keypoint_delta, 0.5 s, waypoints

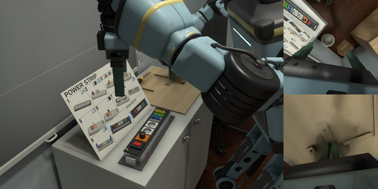R 159 724 1412, 1 100 0, -76 0 65, 8. L -56 294 574, 0 100 0, 1 0 -100, 110. Base. Camera 753, -1 51 86, 100 2 0

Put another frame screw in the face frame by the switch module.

R493424477494499507505499496 L500500500 B500500500
